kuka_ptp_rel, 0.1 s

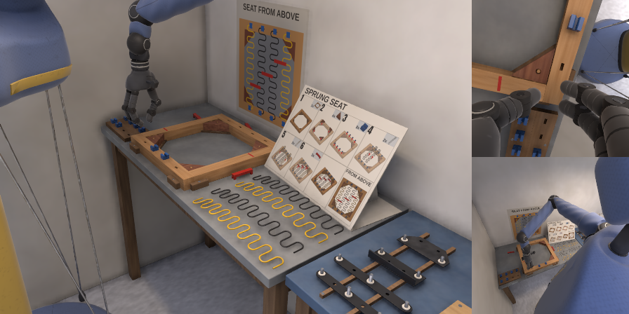R joints 85 25 -116 122 -68 -17 16, 509 -50 116, -4 1 -100, -98 19 4, 25, tips 0 -25 177, 15 23 178, -15 23 178. Torso joints 889. Base. Camera -541 -1128 696, 75 49 -45, 55 -84 0

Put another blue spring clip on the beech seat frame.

PTP_REL {A1 0.14, A2 -2.30, A3 0.38, A4 -3.05, A5 -0.06, A6 1.08, A7 -2.80}
GRIP(25.7)
